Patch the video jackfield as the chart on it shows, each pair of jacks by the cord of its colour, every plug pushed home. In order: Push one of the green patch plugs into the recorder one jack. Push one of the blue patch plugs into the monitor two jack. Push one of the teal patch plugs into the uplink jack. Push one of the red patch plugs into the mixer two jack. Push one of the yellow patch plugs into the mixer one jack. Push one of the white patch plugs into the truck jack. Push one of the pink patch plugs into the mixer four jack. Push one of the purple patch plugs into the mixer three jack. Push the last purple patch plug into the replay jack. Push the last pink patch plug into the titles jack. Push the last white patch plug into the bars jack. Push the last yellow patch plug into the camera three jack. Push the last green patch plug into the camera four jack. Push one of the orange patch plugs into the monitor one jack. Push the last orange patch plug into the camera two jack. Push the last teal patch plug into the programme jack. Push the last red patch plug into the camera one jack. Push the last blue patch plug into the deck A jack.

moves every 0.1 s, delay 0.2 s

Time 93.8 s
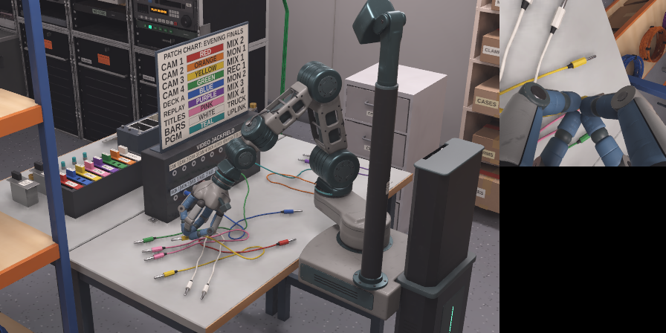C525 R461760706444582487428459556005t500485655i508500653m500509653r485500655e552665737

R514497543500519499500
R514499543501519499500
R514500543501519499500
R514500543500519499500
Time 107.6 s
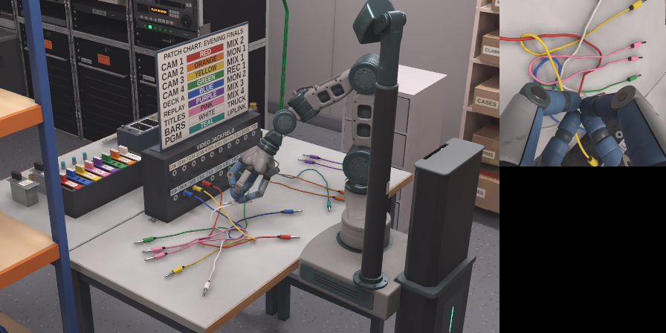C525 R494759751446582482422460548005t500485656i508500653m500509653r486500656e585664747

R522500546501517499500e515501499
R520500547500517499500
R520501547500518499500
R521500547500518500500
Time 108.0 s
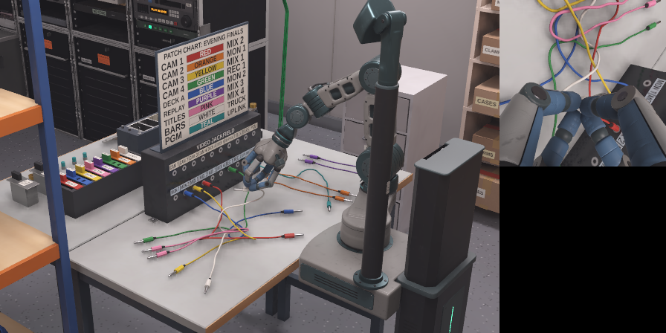C525 R504759774444583498439461569005t500485656i508500653m500509653r485500656e591664747

R521500546501518500500
R521501547501518499500
R521501547500518499500
R521501546500518500500
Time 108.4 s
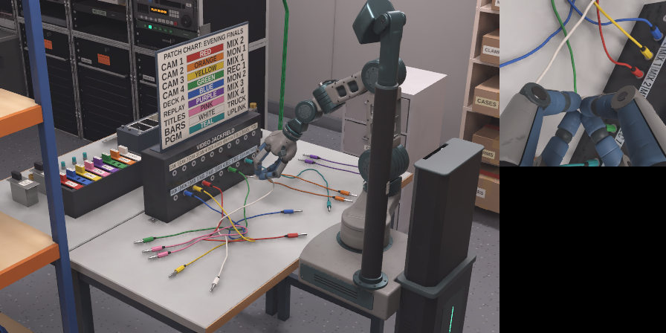C525 R513759794446583513459461582005t500485656i508500653m500509653r485500656e593665747

R520502546500518500500
R519502547501517499500
R518503548501517499500
R513506547500516500500
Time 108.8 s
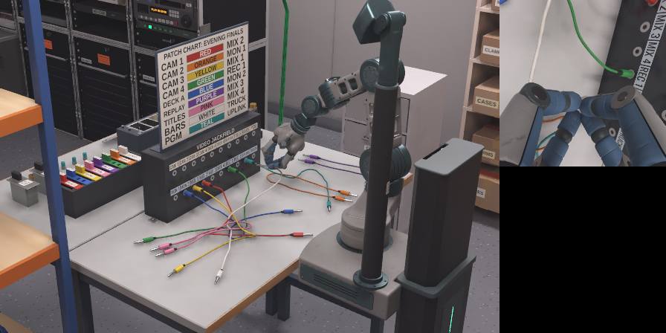C525 R521760814451583526481461590005t500485656i508500653m500509653r485500656e592665752

R507509544500514500500
R496512534501509500500
R487514524501505499500
R486512515
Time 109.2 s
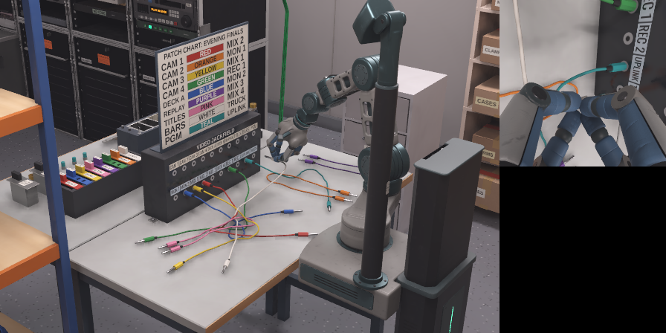C525 R523764830456583533496461592005t500485656i508500653m500509653r485500656e586667761

R489508510
R495504504
hold
hold
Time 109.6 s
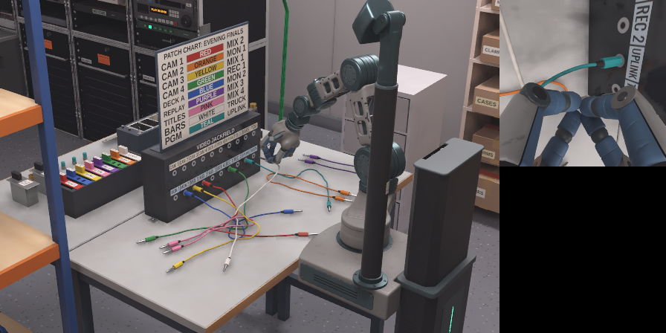C525 R519768835457584534497461592005t500485656i508500653m500509653r485500656e581670766

hold
hold
hold
hold
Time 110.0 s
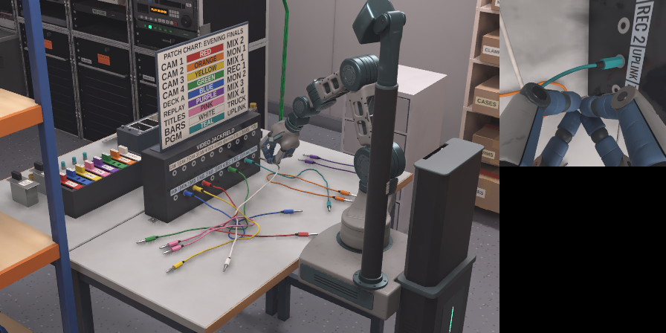C525 R519768834457584534497461592005t500485656i508500653m500509653r485500656e581670766

R496499503500501501500
R492499505500502501500
R491500506
R493500506500501500500
R495500505
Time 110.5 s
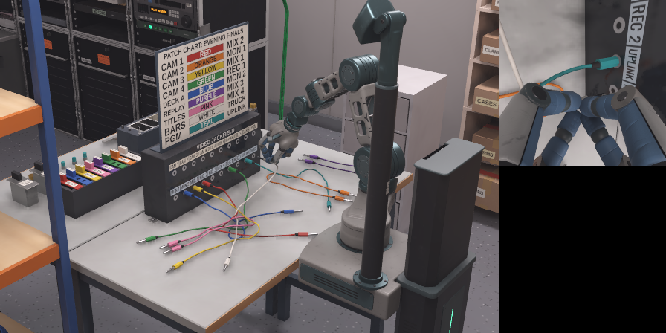C525 R516767836457583535499461592005t500485656i508500653m500509653r485500656e579670767

R496500504
R496500503
R496500503
R497500502
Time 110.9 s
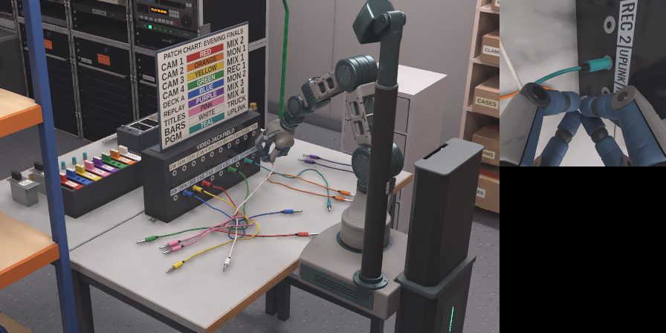C525 R514767838457583535500461592005t500485656i508500653m500509653r485500656e577671769

R498500502
R499500502
hold
hold
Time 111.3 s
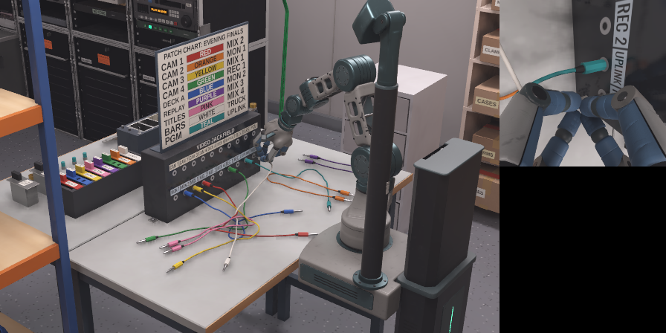C525 R513767839457583535500461592005t500485656i508500653m500509653r485500656e576671769

hold
hold
hold
R500500501
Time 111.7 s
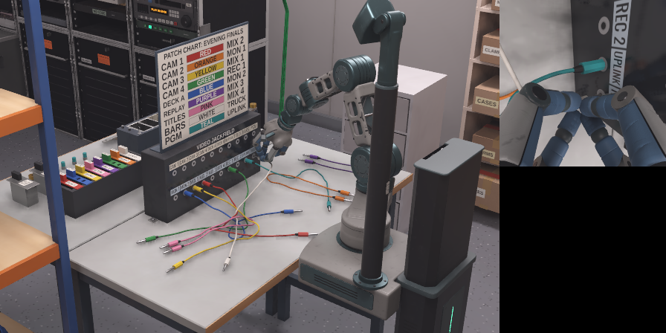C525 R513767839457583535500461592005t500485656i508500653m500509653r485500656e576671769

R498500502
R496500503
R496500504501500501500
R495499505502500502500
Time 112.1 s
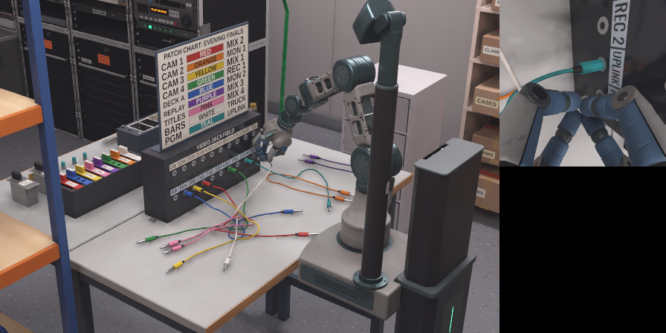C525 R512768839457584535500462592005t500485656i508500653m500509653r485500656e575671770

R493499506503500503500
R492499506503500504500e502504503
R491499507504500505500
R490499508505500505500
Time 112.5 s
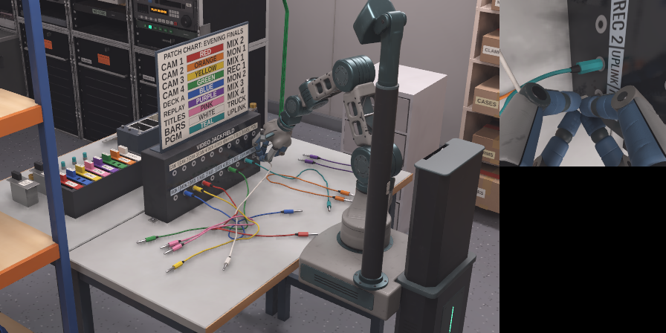C525 R512768840456582536501460592005t500485656i508500653m500509653r485500656e576672770

R488499508505500505500
R488499509
R488499509502499502500
R487499510501499501500
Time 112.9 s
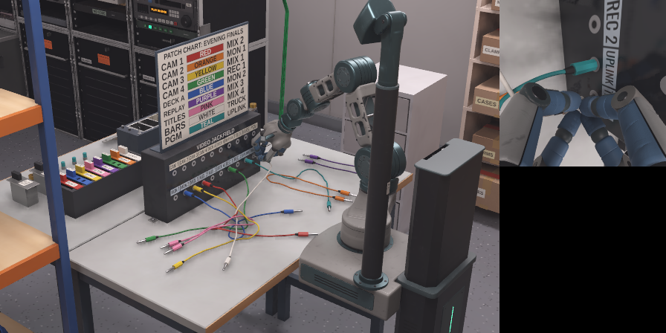C525 R510767841452579539503457590006t500484656i508500653m500509653r486500656e576673771

R489501508500500499500
R489500508
R489500508
hold
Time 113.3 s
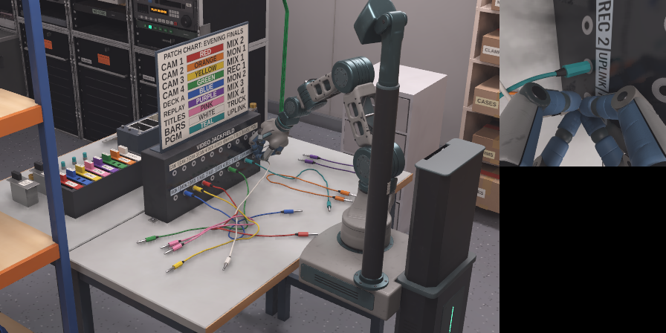C525 R509767842454580538502458591006t500484656i508500653m500509653r486500656e575673772

hold
hold
hold
R493501506502499502500
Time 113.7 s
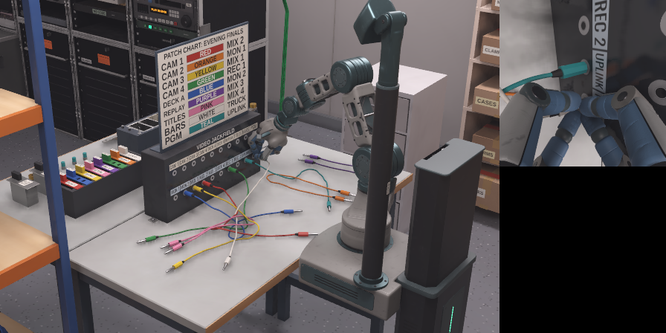C525 R508767842454580538502458591006t500484656i508500653m500509653r486500656e574673772

R494501505503499504500
R493501505505500506500
R493501505506500506500
R492501506505499505500
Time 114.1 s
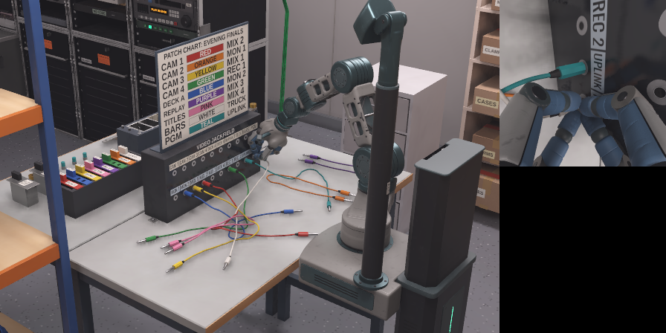C525 R508767843450577541504455589005t500484656i508500653m500509653r486500656e575673772

R492501506504499504500
R491501507504500504500
R491501507503500503500
R499501501500500500500
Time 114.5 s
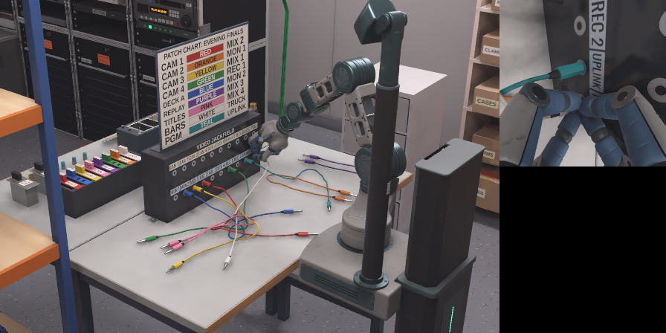C525 R508767843447573543506453588005t500484656i508500653m500509653r486500656e576673772

hold
hold
hold
hold
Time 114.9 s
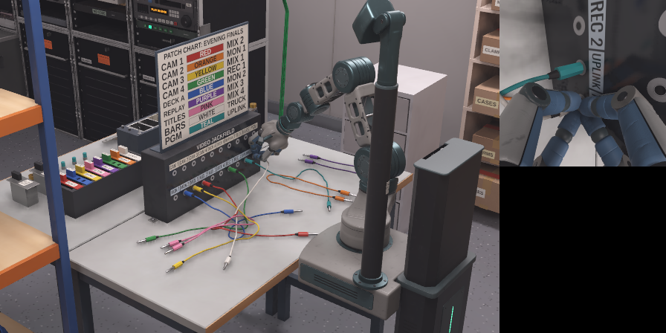C525 R508767843447573543506453588005t500484656i508500653m500509653r486500656e576673772

hold
R500500500
hold
hold
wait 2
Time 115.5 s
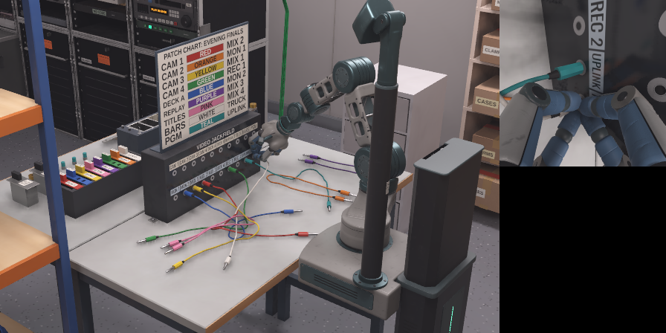C525 R508767843447573543506453588005t500484656i508500653m500509653r486500656e576673771

R500501501t500515492i485500490m500484490r522500486
R499501501t500503498i502500499m500501499r506500496
Rt500494501i514500504m500513504r493500501
R499501501501500500500t500493502i515500505m500515505r491500502
Rt500492502i514500505r490500502
R498500502t500493502i514500505m500514505r491500502
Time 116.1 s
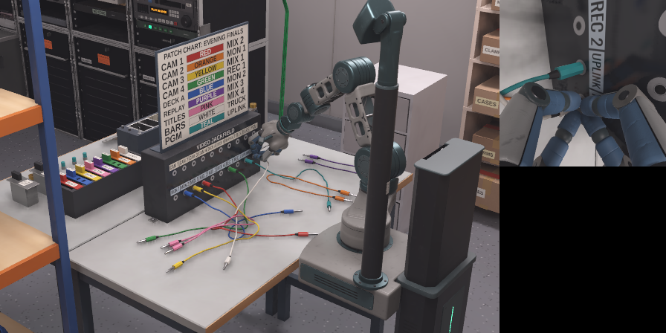C525 R508767843447573543506453588009t500483656i511500652m500512653r485500655e576673771

R497495503i515500506m500513506r497500501
R496489501t500497501i515500506m500514506r501500500
R500481498i516500507m500514506
R505477494t500501500i516500506m500514505
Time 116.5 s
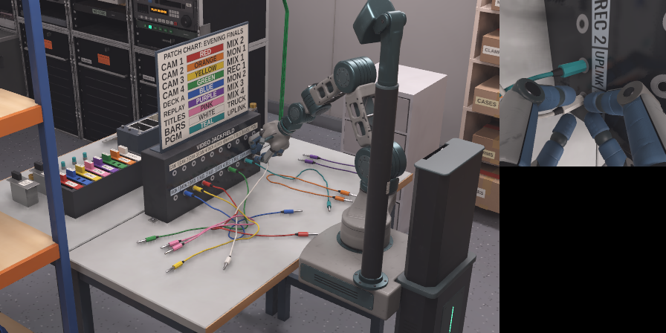C525 R509766842448574543506453588024t500475658i517500655m500517655r476500658e577672770

R515476487500499501500t500503499i514500505m500512504
R524477480m500506502
R527472481499499499500i497500499m500496499
R523469486499499498500i492500498m500493498
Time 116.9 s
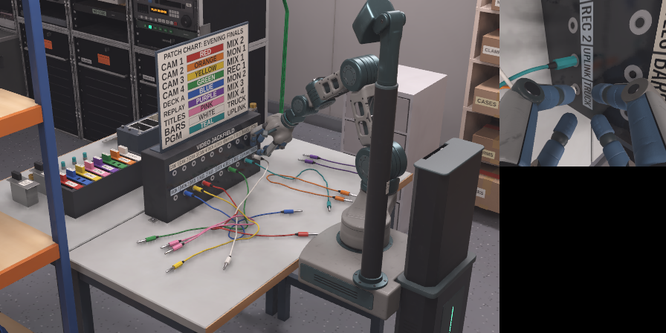C525 R513757838447573543505452588035t500476658i531500660m500530660r477500658e585668762

R520478489499498497500i491500497m500493497
R520490489498498497500m500495498
R517497492498498498500
R512500495
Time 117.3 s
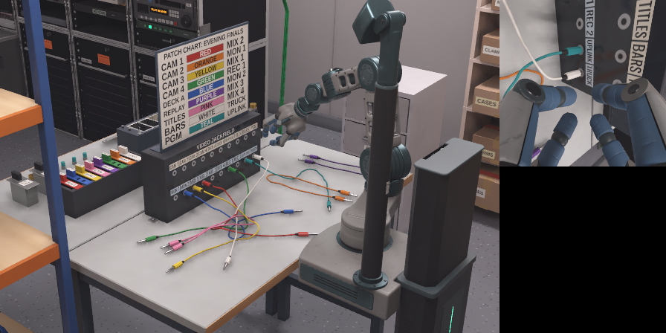C525 R523747832448575542503453588028t500477657i525500659m500524658r477500657e594665752

R506501497
hold
hold
hold
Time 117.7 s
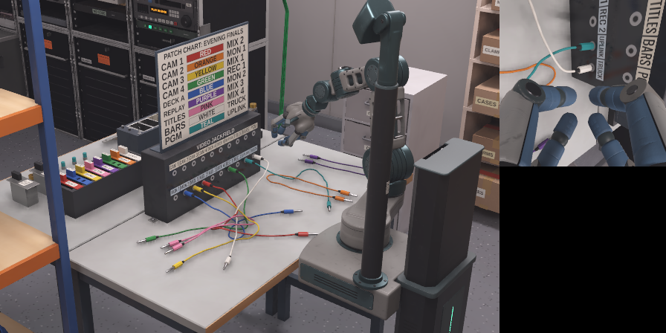C525 R528747830448576540501454589027t500477657i523500658m500523657r477500657e596665751

hold
R496502502
R491505505501500500500
R485510509501500501500
R480514512501500501500
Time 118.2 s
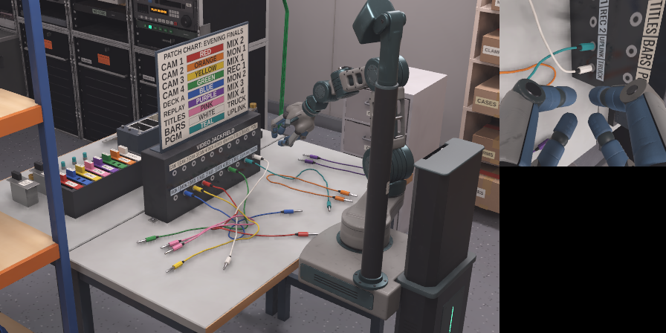C525 R526748831448576540501454589027t500477657i523500658m500523657r477500657e594665752

R474517516502500502500
R471520518502500502500
R474520515502500502500
R481518511502500502500
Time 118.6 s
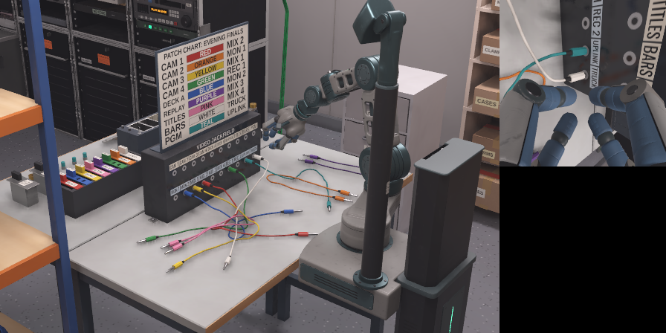C525 R517754837447574541502452588027t500477657i523500658m500523657r477500657e586668762

R490514506
R496512502
R500512500
R501513500
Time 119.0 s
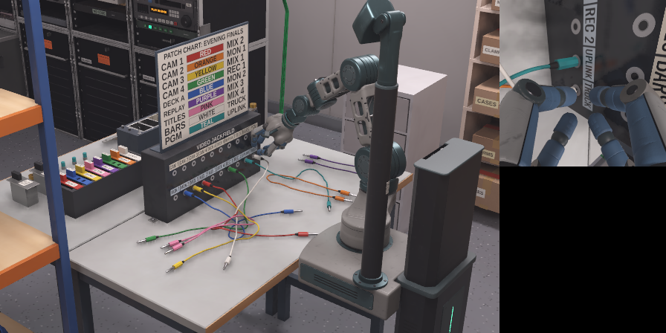C525 R510761841445572542502451587027t500477657i523500658m500523657r477500657e580670768

R500511500
R500509500
R500506500
R500504500
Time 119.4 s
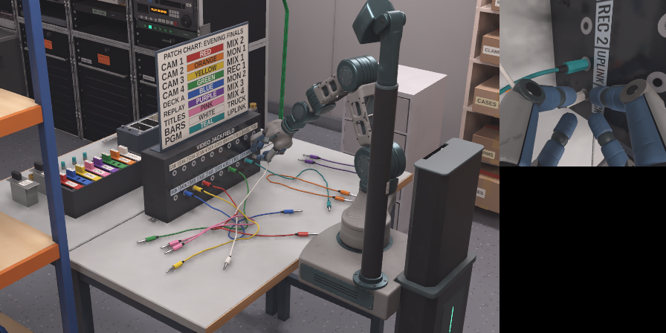C525 R510766841445572542502451587027t500477657i523500658m500523657r477500657e578672770

hold
R500501500
Ri494500500m500495500r505500500
hold
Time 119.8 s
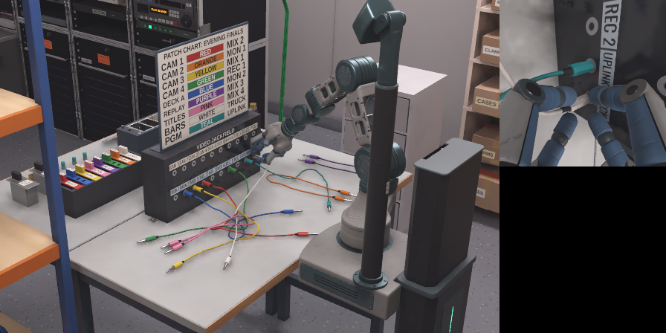C525 R510767841445572543503451587027t500477657i523500658m500523657r477500657e578672771

Rm500495500r505500500
hold
Rt500509496i488500493m500488493r513500493
Rt500517491i476500485m500476485r525500485
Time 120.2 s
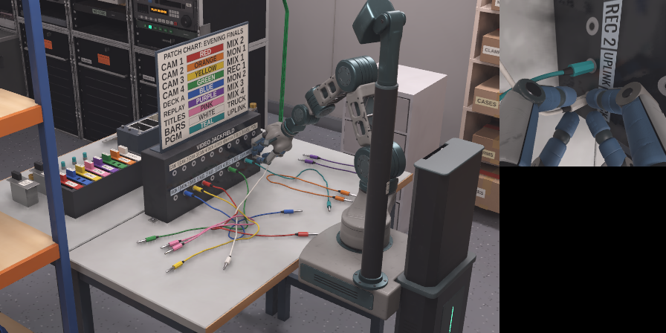C525 R510768841445572543503451587022t500477657i518500658m500518657r481500658e578672771

Rt500523487i469500478m500469478r533500477
Rt500521488i476500482m500476483
Rt500519489i478500484m500478485r529500480
Rt500515492i483500489m500484489r523500485
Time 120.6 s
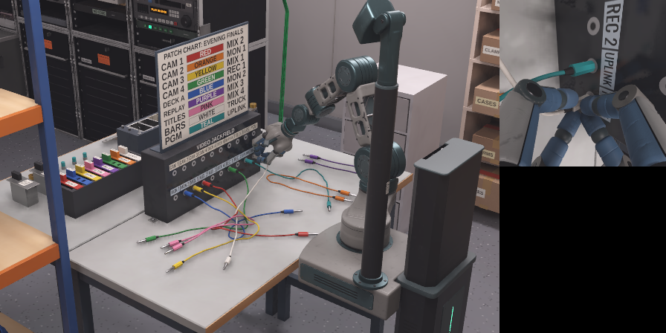C525 R511768841445572542502451587010t500480656i509500653m500509653r486500656e578672771

Rt500512495i488500493m500489493r518500489
Rt500508497i493500497m500494497r512500493
Rt500504499i499500500m500499500r506500497
Rt500502499i502500501m500502501r503500498
Rt500503499
hold
R498501502
R496501503
R495500504
R493499506t500505498i498500498m500498499r506500497
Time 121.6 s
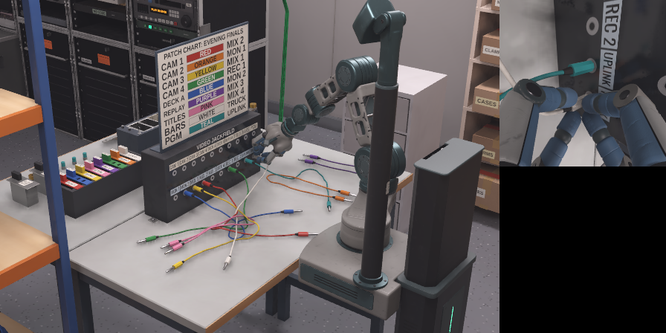C525 R510768841446572542502451587015t500478656i512500655m500512654r484500656e578672771

R493500506i496500498m500497499r507500497
R494501505t500506498i495500498m500496498r508500497
R495501504t500506498i495500498m500495498r508500497
R494501505i494500497m500494497r509500496
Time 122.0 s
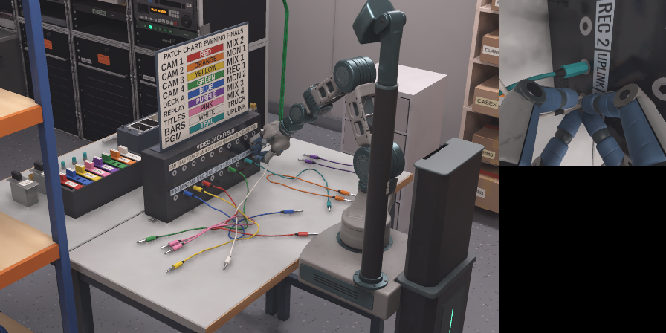C525 R508767842445572542502451587012t500480656i511500654m500512654r486500655e576673772

R492502506t500507497i493500496m500494497r510500495
R491502507i493500496m500493496r511500494
R490502507t500508497i492500496m500492496r512500494
Rt500508496i491500495m500492495r513500493
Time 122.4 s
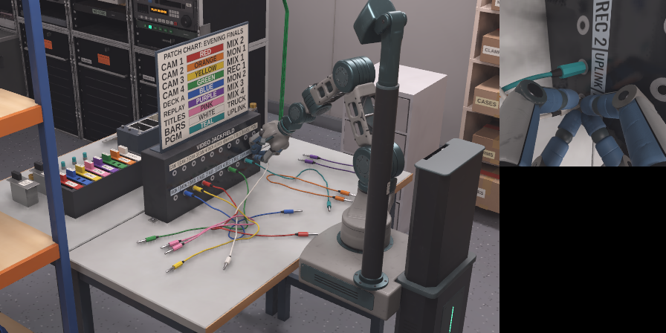C525 R508767843446573542503451587010t500481656i510500653m500510653r486500655e576673773

Rt500509496i490500495m500491495r514500492
Rt500510495i489500494m500490494r515500491
R491501506
R495500502t500506497i495500497m500495497r510500494e502503500
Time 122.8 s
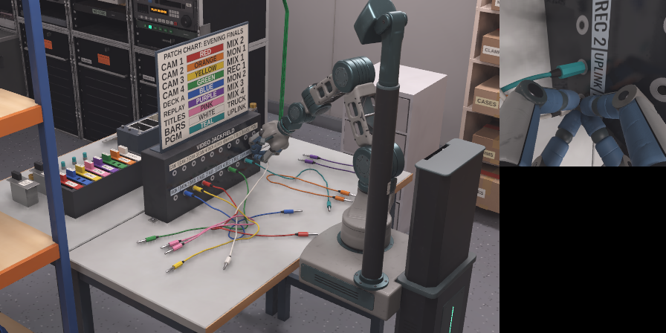C525 R508767843446573542503451587008t500482655i509500653m500509652r486500655e575673773

R499499499t500500501i505500502m500505502r499500499
R500494498t500496503i513500505m500512505r492500502
R500489498t500495503m500512505r491500503
R504482497t500495502i512500504m500512505r491500503
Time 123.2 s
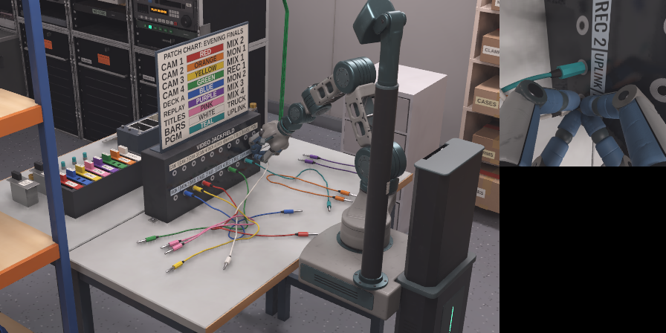C525 R508767843446572543503451587010t500482655i511500653m500511653r485500655e577673771

R509478493t500498501i512500504m500512504r496500501
R519478485i510500503m500510503
R527477479i503500501m500504501
R526472482499500499500i499500500m500499500
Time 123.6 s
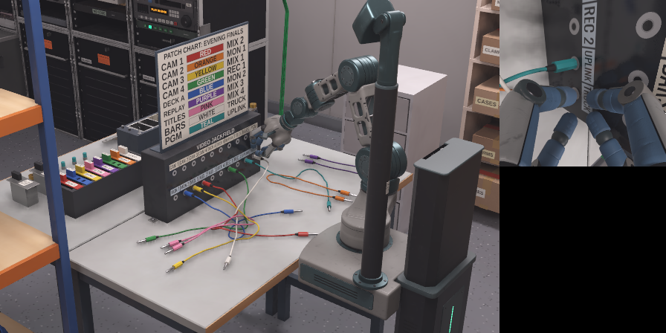C525 R511759840445572543502451587027t500477658i523500657m500523658r477500658e583669764

R521469486498500498500
R519478489497500497500
R521490490497500496500
R517497492497500497500
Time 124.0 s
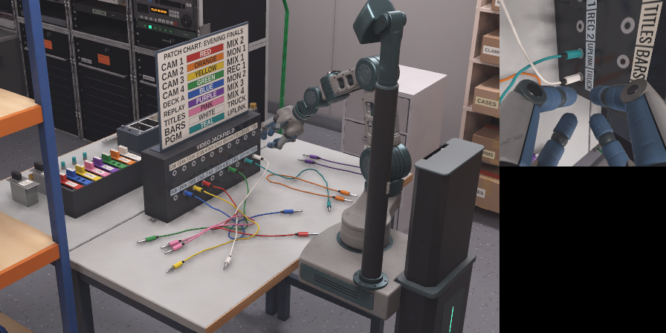C525 R521748833446573542502451587027t500477658i524500658m500524658r477500657e593665753

R511499494498500498500
R505500497
R502501499
hold
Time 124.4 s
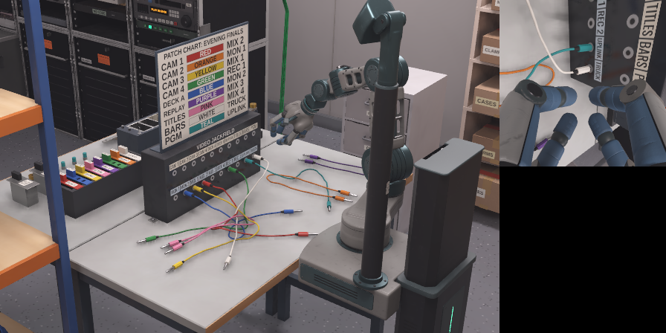C525 R528746830449577540501454589027t500477658i523500658m500523658r477500657e596665750

hold
R496502503
R491506506500500501500
R485511509501500501500
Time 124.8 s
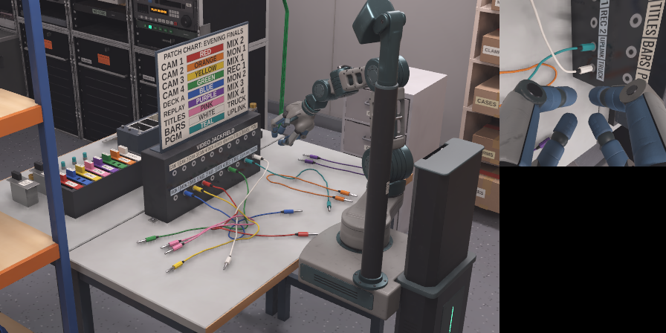C525 R528746830450577540500454589027t500477658i523500658m500523658r477500657e595665751

R480514512502500502500
R474518516502500503500
R472521518502500503500
R475521516502500502500
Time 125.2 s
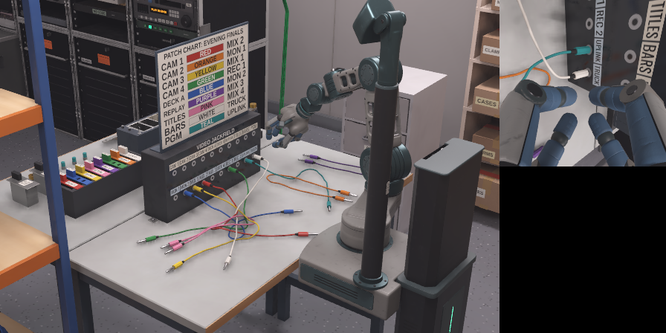C525 R519752835447575541502453588027t500477658i523500658m500523658r477500657e588667758

R481518512502501502500
R489515507
R496513503
R500512500
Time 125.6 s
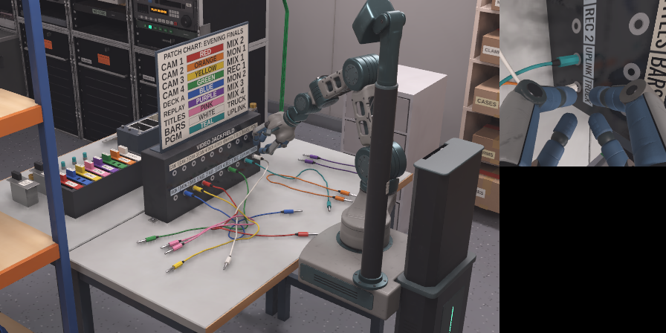C525 R511760840446573542503451587027t500477658i523500658m500523658r477500657e580670767

R500513499
R500511500
R500509500
R500506500
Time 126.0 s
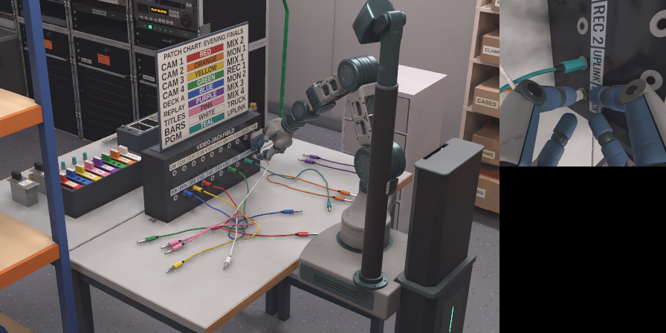C525 R510765841446572543503451587027t500477658i523500658m500523658r477500657e579672770

R500504500
Rt500500499
hold
Rt500501499i494500499m500494499r505500500
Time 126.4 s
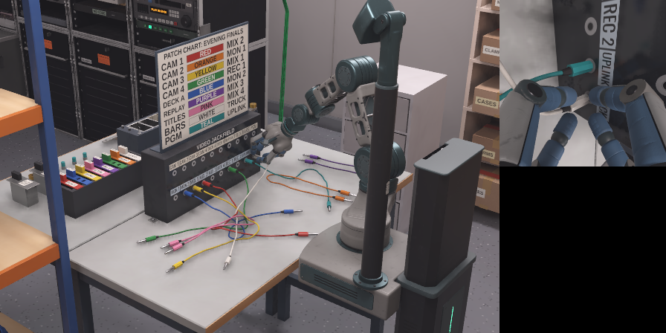C525 R510768841445572543503451587027t500477658i523500658m500523658r477500657e578672771

Rt500501500i494500500m500494500
Rt500499500
Ri495500500m500495500
Rt500508496i489500494m500488494r512500494
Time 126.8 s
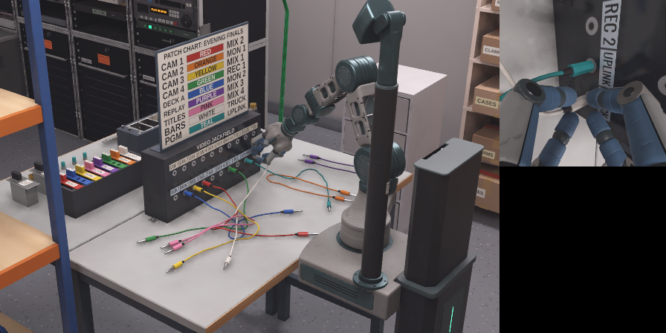C525 R510768841446572543504451587022t500477657i518500658m500518658r481500658e578672771

Rt500518491i477500485m500477485r524500485
Rt500524487i470500478m500470478r532500478
Rt500521488i476500482m500476482r529500480
R499499500t500518491i480500486m500480486r525500484
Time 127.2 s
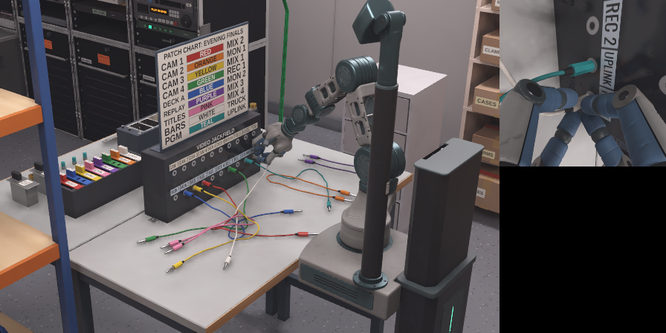C525 R511768840446573542503451587008t500481655i509500653m500509653r486500655e578672771

Rt500512494i485500490m500485490r519500488
Rt500510496i485500491r518500489
Rt500510495i485500490
Rt500506497i490500494m500490494r513500492
Rt500503499i495500497m500495497r508500496
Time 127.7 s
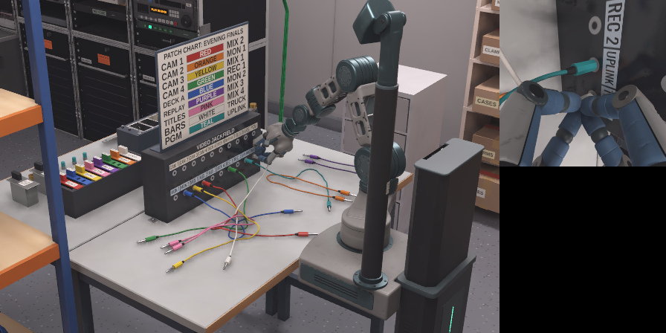C525 R511768840446573542503451587005t500485654i509500653m500509653r488500654e578672770

Rt500499501i500500501m500501500r502500499
Rt500499501i501500501m500501501r501500500
R495500503
R494500505
R492500506
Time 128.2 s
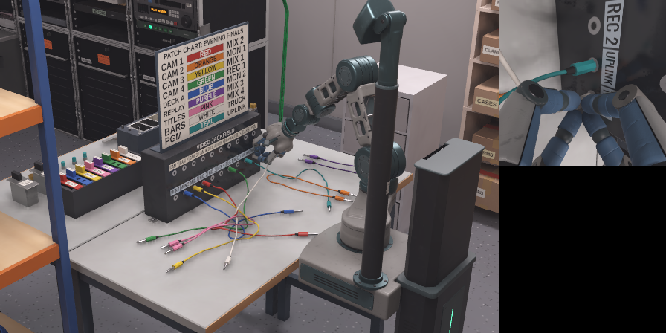C525 R511768840446573542503451587011t500482655i512500655m500512655r486500655e578672770

R491500506
R490500507
R492502506
R494502505t500503499i497500498m500497498r505500497
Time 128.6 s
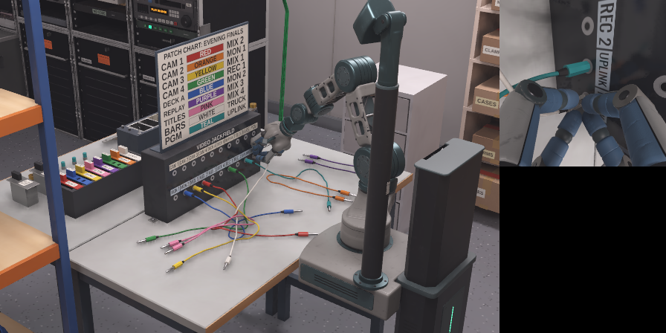C525 R508767842446572542503451587012t500481656i512500655m500512655r486500655e577673771

R493502505
R492502506t500505498i495500497m500495497r507500496
R491502507t500506498i495500498m500495498r508500496
R490502508i494500497m500494497r509500495
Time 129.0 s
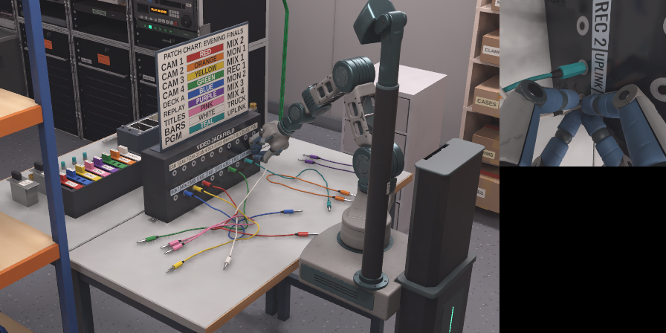C525 R508767843446573542503452588010t500481655i510500653m500510653r486500655e576673772

R490502507501499501500t500507497i494500497m500493497r511500495
Rt500507497i493500496m500492496r512500494
Rt500508497i492500496r513500494
Rt500508496i491500495m500491495r514500493
